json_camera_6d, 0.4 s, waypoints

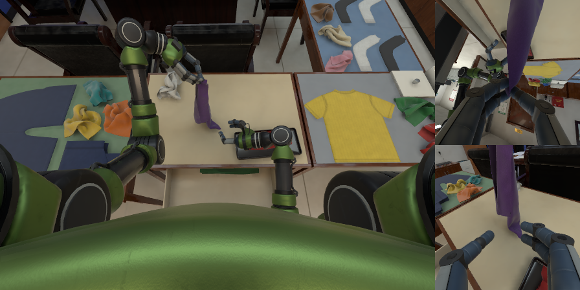R 40 -68 761, -61 -39 69, 71 -65 26, 44, tips 0 -31 145, 12 30 146, -12 30 147. L -66 -236 624, 70 61 38, 45 -79 42, 0, tips 0 7 146, 12 -3 147, -12 -1 147. Base. Head 0 69. Camera 1638, 0 -36 -93
{"right": {"position": [0.040, -0.068, 0.761], "rotation": [-0.345, -0.650, -0.677, 0.712, -0.651, 0.262], "gripper": 0.044, "thumb": [0.000, -0.031, 0.145], "index": [0.012, 0.030, 0.146], "middle": [-0.012, 0.030, 0.147]}, "left": {"position": [-0.066, -0.236, 0.624], "rotation": [-0.556, 0.126, 0.822, 0.450, -0.785, 0.425], "gripper": 0.000, "thumb": [0.000, 0.007, 0.146], "index": [0.012, -0.003, 0.147], "middle": [-0.012, -0.001, 0.147]}, "base": [0.000, 0.000, 0.000], "head": [0.000, 1.198]}

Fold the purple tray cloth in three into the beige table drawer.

{"right": {"position": [0.010, -0.066, 0.765], "rotation": [-0.412, -0.715, -0.564, 0.743, -0.622, 0.247], "gripper": 0.044, "thumb": [0.000, -0.031, 0.145], "index": [0.012, 0.030, 0.146], "middle": [-0.012, 0.030, 0.147]}, "left": {"position": [-0.102, -0.220, 0.673], "rotation": [-0.613, 0.194, 0.766, 0.351, -0.802, 0.484], "gripper": 0.000, "thumb": [0.000, -0.008, 0.139], "index": [0.012, 0.010, 0.141], "middle": [-0.012, 0.011, 0.141]}, "base": [0.000, 0.000, 0.000], "head": [0.001, 1.198]}
